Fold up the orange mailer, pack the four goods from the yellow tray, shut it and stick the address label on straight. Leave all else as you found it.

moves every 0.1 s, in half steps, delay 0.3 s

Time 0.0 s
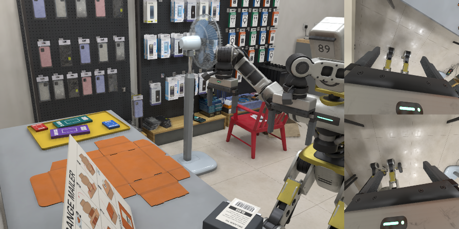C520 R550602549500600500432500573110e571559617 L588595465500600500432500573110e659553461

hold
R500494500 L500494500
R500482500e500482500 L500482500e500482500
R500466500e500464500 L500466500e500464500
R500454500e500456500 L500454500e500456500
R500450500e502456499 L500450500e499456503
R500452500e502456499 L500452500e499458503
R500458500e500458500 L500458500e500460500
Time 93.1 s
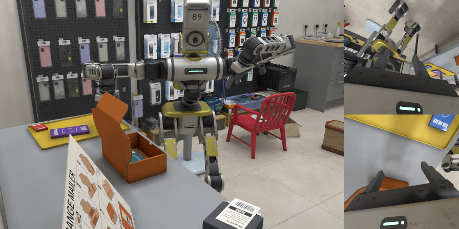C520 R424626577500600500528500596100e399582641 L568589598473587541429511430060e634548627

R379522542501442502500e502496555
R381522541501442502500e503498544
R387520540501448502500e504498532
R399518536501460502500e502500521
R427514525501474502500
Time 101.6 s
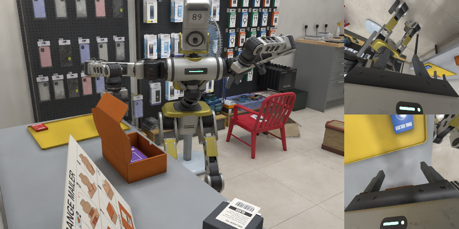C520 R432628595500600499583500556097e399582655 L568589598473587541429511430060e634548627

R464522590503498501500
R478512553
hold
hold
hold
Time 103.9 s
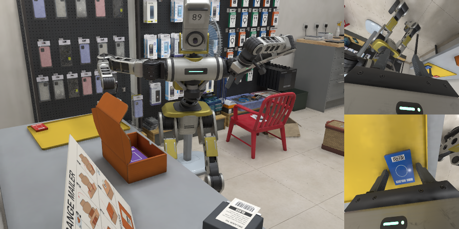C520 R424648616500600500582500557074e407581685 L568589598473587541429511430060e634548627

R500500500500500500490
R501468497500500500490
R504414491500500500490
R515396465e481506460
R532416424
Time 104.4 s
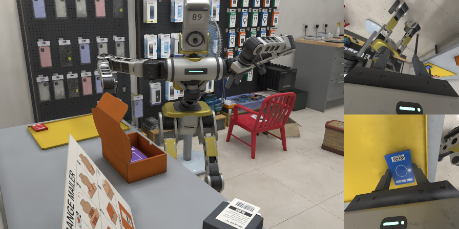C520 R424647616500600500582500557056e407581685 L568589598473587541429511430060e634548627

R545446390502502499500
R554470376
R556484372
R556488372498502501500
R556492372
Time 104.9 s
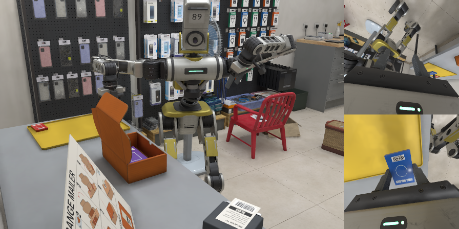C520 R431626598500600501583499556056e399581657 L568589598473587541429511430060e634548627

R556496372
R556500372e549508372
R556502372497502499500e562500378
R555500370
R555500370
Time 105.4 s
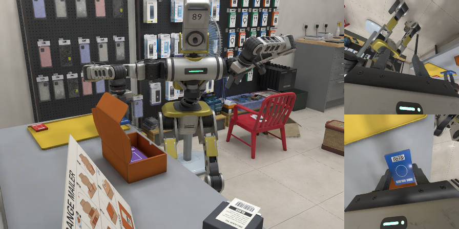C520 R447624564500600501583499555056e407584617 L568589598473587541429511430060e634547627

R556500375
R552502381
R548502390
R539500404
R531498422
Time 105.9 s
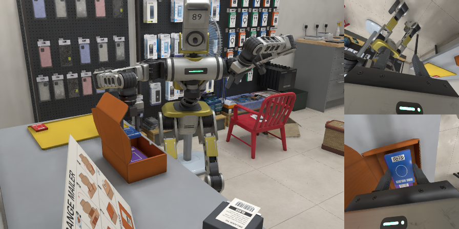C520 R463625527501600501584498555056e431583590 L568589598473587541429511430060e634548627

R516500453
hold
hold
hold
R499542498
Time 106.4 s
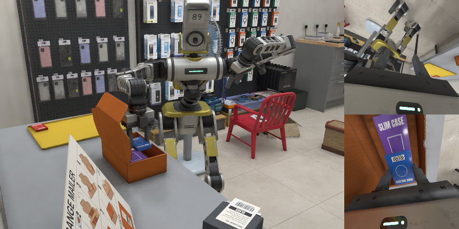C520 R471625511501600501584499555056e452580580 L568589598473587541429511430060e634548627

R500582500
R498586501
R500558500
R500528500
R500510500
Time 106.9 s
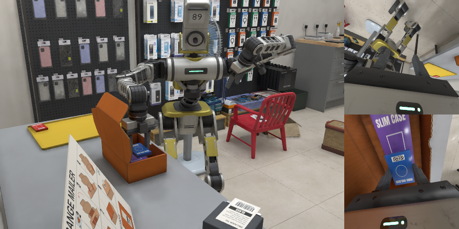C520 R470636511500600500584500555056e450587580 L568589598473587541429511430060e634548627

hold
hold
hold
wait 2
R502500499
hold
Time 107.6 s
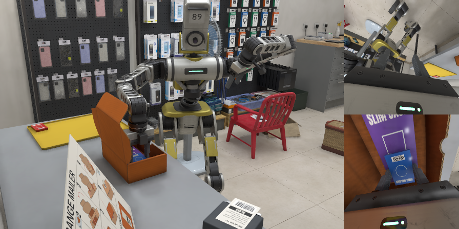C520 R470641511500600500584500555056e450588580 L568589598473587541429511430060e634548627

hold
hold
R500500500500500500512
hold
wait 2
R499470503
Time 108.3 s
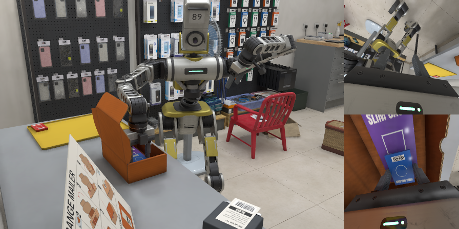C520 R471641511500600500584500555068e451588580 L568589598473587541429511430060e634548627

R496418509
R482404530
R462436561
R447470583
R437488599
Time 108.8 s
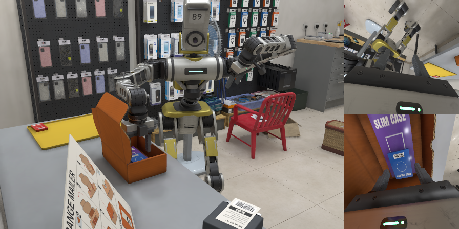C520 R468627515500600500584500555068e446583582 L568589598473587541429511430060e634548627

R432496611
R428502616
R428502616
R429502617503498501500
R429502617503496501500
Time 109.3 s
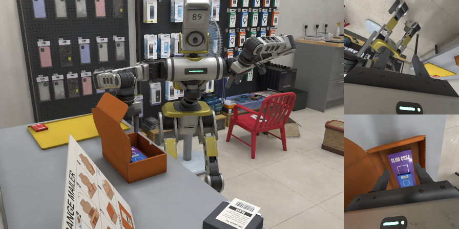C520 R451624543500600499584500555068e417584602 L568589598473587541429511430060e634548627

R421502611502494499500
R410502598
R392502565502496499500
R377502529503494501500
R368504507503494501500
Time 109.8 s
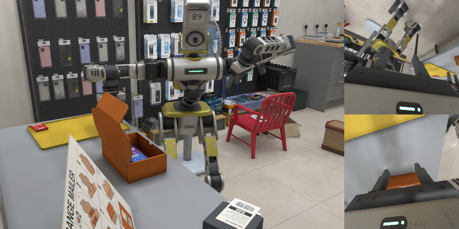C520 R432624569500600499582501557068e401583633 L568589598473587541429511430060e634548627

R367504501502496499500
R368506512500496500500e495502521
R370512529499496503500e497504524
R375516546499496503500
R380518560501494502500
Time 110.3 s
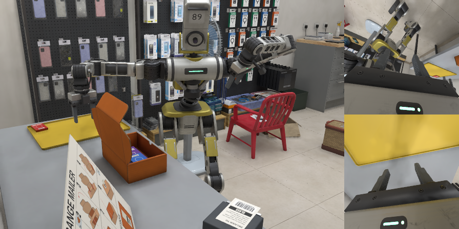C520 R394625574501600500579499562068e399581645 L568589598473587541429511430060e634548627

R384518567
R384520567500496500500
R384520567498494501500
R386520566
R396516560501496502500
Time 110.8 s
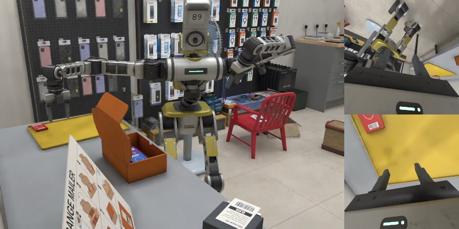C520 R365630589501600500576499564068e399580652 L568589598473587541429511430060e634548627

R413514549
R449510527
R482504509
R497500499
hold
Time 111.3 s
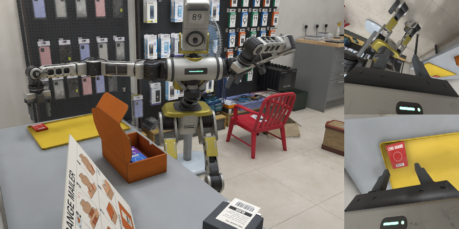C520 R341634603501600500575499567068e399581646 L568589598473587541429511430060e634548627

hold
hold
hold
R500536500
R500568500500502500500
R500568500
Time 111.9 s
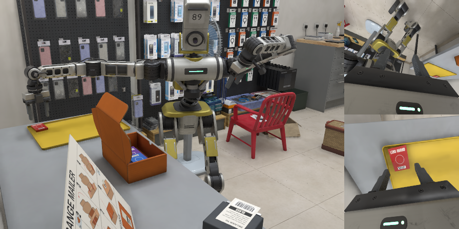C520 R341634603500600500574500567068e399581646 L568589598473587541429511430060e634548627

R500548500
R500526500
hold
hold
hold
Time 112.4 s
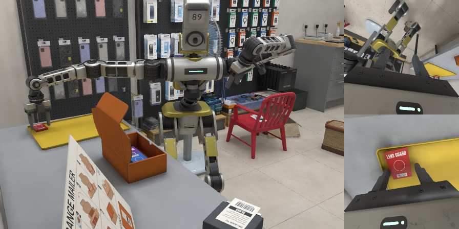C520 R341647603500600501575499566068e399583644 L568589598473587541429511430060e634548627

R500500500500500500460
R500500500500500500460
R500500500500500500460
R500500500500500500490
R504470498500500500490
R507420496500500500490e497496520
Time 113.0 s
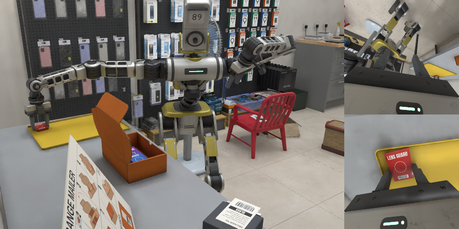C520 R341648603500600500575500566054e399583644 L568589598473587541429511430060e634548627

R528400485
R564418463500502500500
R593450445500504500500
R609474437500506500500
R614488434
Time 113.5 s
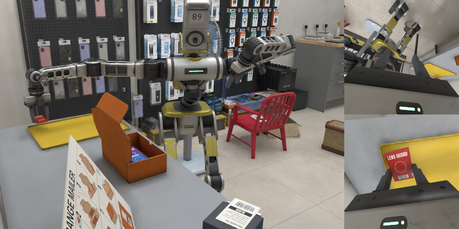C520 R345632601500600500575500566054e399581650 L568589598473587541429511430060e634548627

R614492434501504497500
R617492435501506497500
R618492437499506498500
R620494445499506498500
R623494459499506498500
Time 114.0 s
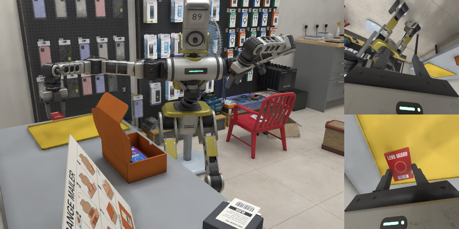C520 R374626584499600500578500562054e399580650 L568589598473587541429511430060e634548627

R628496477502506499500
R630496492502506499500
R629498495
R628500486499504498500
R620500461499506498500
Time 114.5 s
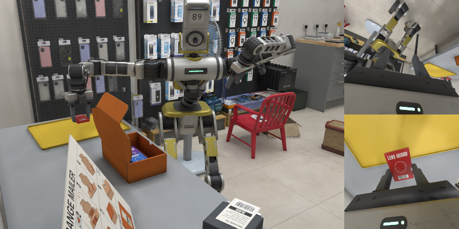C520 R407624573499600500582500558054e399581643 L568589598473587541429511430060e634548627

R601500430e527512395 Le500500500
R586502406e540508381
R574500392e555504382
R569502391e565504388
R566502390e574502397
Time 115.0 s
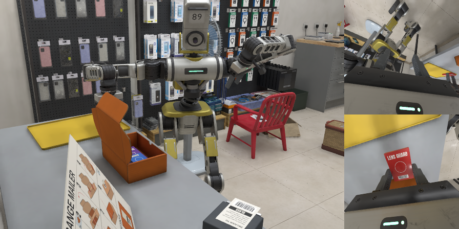C520 R438624562500600500584500555054e405584620 L568589598473587541429511430060e634548627

R559502398e575500412
R550502412e572496427
R535502438
R514502472
R501500493
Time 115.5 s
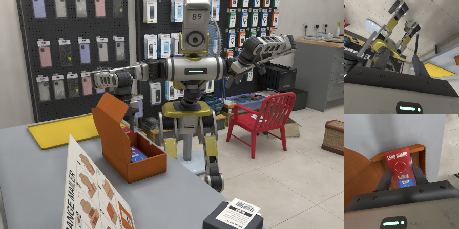C520 R456625534500600501584500555054e425584594 L568589598473587541429511430060e634548627

hold
hold
R498544501
R498584501
R498586501
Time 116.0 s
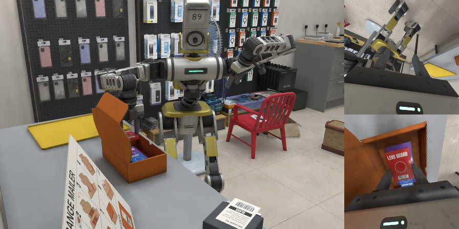C520 R460625528500600500584500555054e428583592 L568589598473587541429511430060e634548627

R500558500
R500530500
hold
hold
hold
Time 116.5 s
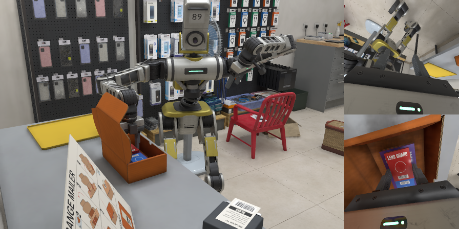C520 R459641528500600500584500555054e427590593 L568589598473587541429511430060e634548627

R500500500500500500512
hold
hold
hold
R502472499
R504422500
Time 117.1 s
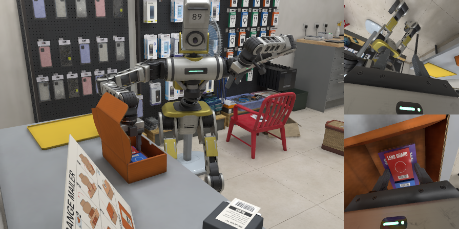C520 R459641528500600500584500555066e427590593 L568589598473587541429511430060e634548627

R524392507
R554396516
R580414523
R597428528e536456478
R603434531e544440476
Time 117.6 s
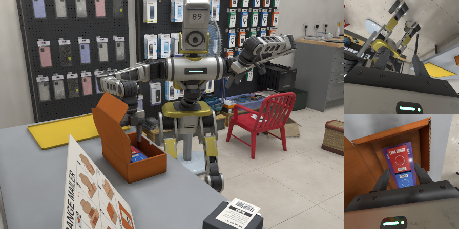C520 R463625529500600500584500555066e429583591 L568589598473587541429511430060e634548627

R605436530e549434481
R605436530499490494500e545440487
R603436531498468483500
R603438531496452475500
R602438529494446472500
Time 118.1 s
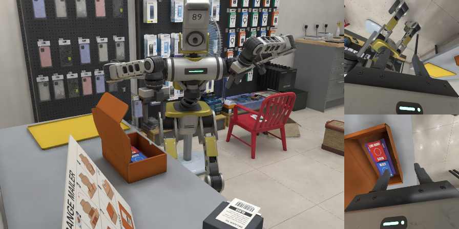C520 R489606537500600500583500556066e441569586 L568589598473587541429511430060e634548627

R604436528491444471500
R605436530491446471500
R605436530494446472500
R604438528494444472500
R597442528493444470500
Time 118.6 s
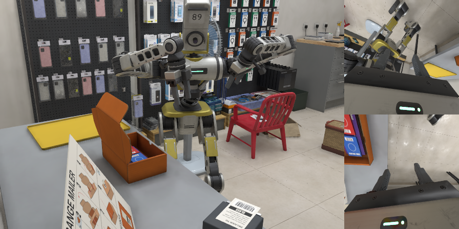C520 R520587546526597500544488589066e451564583 L568589598473587541429511430060e634548627

R588446525493446470500
R564462518495460478500
R530484509497480490500
R505496502
hold
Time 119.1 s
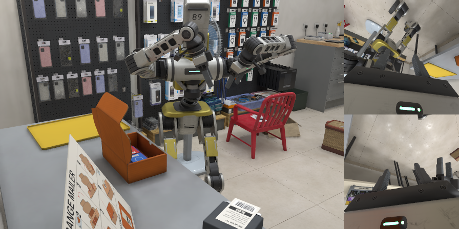C520 R543573553546588512497488599066e467562580 L568589598473587541429511430060e634548627

hold
B503500501
B510500504
B520500508
B530500513
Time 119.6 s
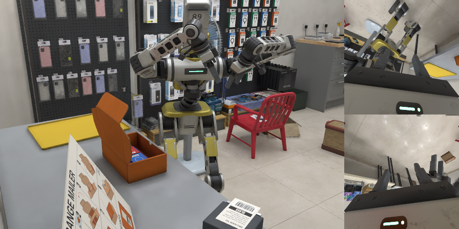C520 R545572553547587513492489599066e468561580 L568589598473587541429511430060e634548626

B539501517
B548501520
R502502499 B555501523
B561501525
B565502527
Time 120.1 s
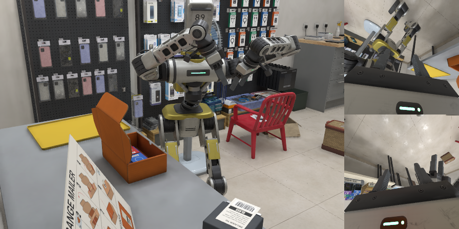C520 R553571540547587515488490599066e476562560 L574589586471587540432511427060e639548615

B567502528
B568502529
B568502529
B566502528
B561501526
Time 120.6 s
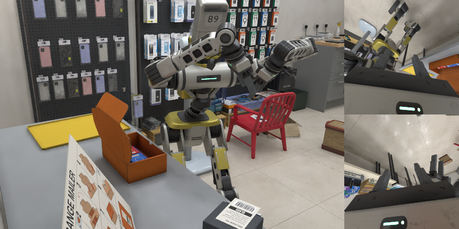C520 R575572506545587520477489597066e495562521 L591589554467587537441511420060e651548592

B556501524
B549501521
B542501517
B533500513
B523500510
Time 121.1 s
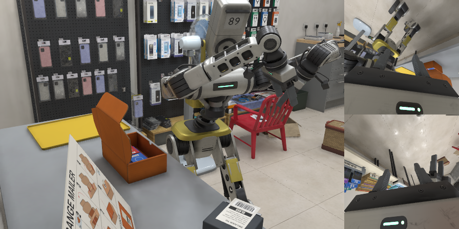C520 R597572480542587524468489594066e516562487 L609589529463587533448511415060e665548573

B512500506
B503500501
B499500494
B498500487
B498500480
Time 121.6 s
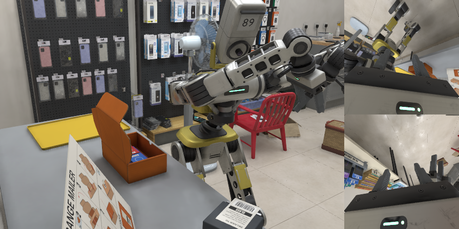C520 R605572472542587526465489593066e523562476 L615589521462587532451511414060e670548567

R497500499 B497500473
B496500466
B495500459
L499500498 B495501453
B494501447
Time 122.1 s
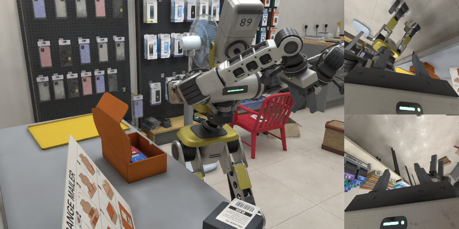C520 R596572470543587523472489595066e513562481 L610589518465587535445511417060e667548559

R499500498 B493500442
L498500501 B492500437
B491500432
B491501428
B490501425
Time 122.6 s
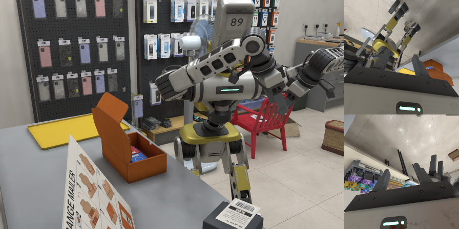C520 R573572467547587514491489599066e493562494 L596589512472587541430511429060e659548539

B490501422
B490501419
R498500501 B490501417
B489501415
B489500415
